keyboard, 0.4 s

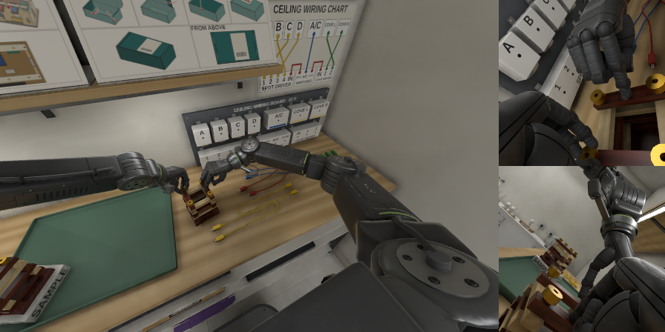R -146 452 366, -53 80 -29, -70 -60 -39, 0, tips 17 37 67, 14 43 105, 5 37 62, -9 33 56, -18 32 50. L -225 444 352, 0 100 0, -29 0 -96, 7, tips 13 -28 104, 21 -47 106, 3 -47 105, -8 -34 52, -17 -33 47. Base. Head -25 44. Camera 567, 0 69 72, 100 0 0

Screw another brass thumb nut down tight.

L> x7 thumb 1 -4 -4 index -1 5 -4 middle 0 1 -2 ring 0 0 -2 little -1 0 -3
